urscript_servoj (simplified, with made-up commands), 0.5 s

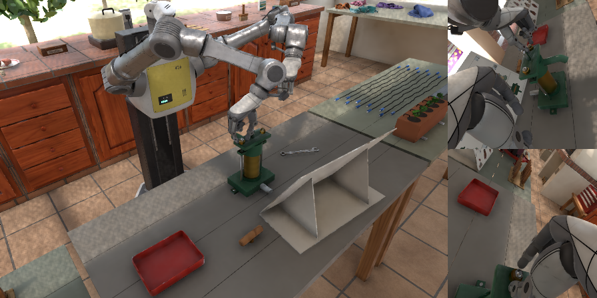R joints 126 19 -120 70 132 -102 160, 657 -62 221, 0 0 -100, -31 -95 0, 11, tips 15 32 134, 17 70 135, 7 47 81, -11 44 72. L joints 104 79 -83 113 118 -54 -7, 603 203 265, 0 -1 -100, -49 87 -1, 14, tips 16 -30 122, 18 -72 124, 7 -47 80, -11 -44 71. Torso joints 595. Base. Camera 1269 -652 765, -63 53 -57, 65 76 -3
right: servoj([2.2064, 0.3370, -2.0948, 1.2198, 2.3063, -1.7839, 2.7981])
right: rq_move(229)
right: set_thumb([0.015, 0.032, 0.134])
right: set_index([0.017, 0.070, 0.135])
right: set_middle([0.007, 0.047, 0.081])
right: set_ring([-0.011, 0.044, 0.072])
left: servoj([1.8192, 1.3739, -1.4498, 1.9751, 2.0635, -0.9375, -0.1201])
left: rq_move(221)
left: set_thumb([0.016, -0.030, 0.122])
left: set_index([0.018, -0.072, 0.124])
left: set_middle([0.007, -0.047, 0.080])
left: set_ring([-0.011, -0.044, 0.071])
set_torso([0.595])
set_base([0.000, 0.000, 0.0000])

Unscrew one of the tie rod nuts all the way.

right: servoj([2.2069, 0.3386, -2.0943, 1.2265, 2.3017, -1.7802, 2.7935])
right: rq_move(246)
right: set_thumb([0.016, 0.037, 0.134])
right: set_index([0.017, 0.066, 0.135])
right: set_middle([0.007, 0.047, 0.080])
right: set_ring([-0.011, 0.044, 0.071])
left: set_index([0.017, -0.072, 0.124])
left: set_middle([0.007, -0.047, 0.079])
set_base([0.000, 0.000, -0.0002])
